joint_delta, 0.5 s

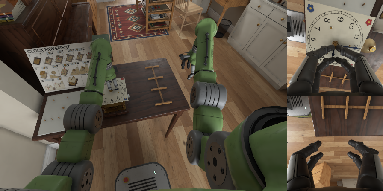R joints 22 22 71 19 58 -145 36, 570 -395 213, 0 0 -100, 100 0 0, 70, tips 19 -43 147, 18 43 147, -18 43 147, -18 -43 147. L joints -14 24 60 23 51 -137 -104, 605 64 166, 0 1 -100, 99 17 0, 1, tips 18 8 146, 18 -9 147, -18 -6 145, -18 6 145. Torso joints 691. Base. Camera 103 -17 747, 55 -12 -82, -21 -98 0

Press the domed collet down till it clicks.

R501498504500502498501499t500500500i500501500m500500500r500500500 L501501517490513487509499t500492497i500513495m500509496r500490496 B500500500
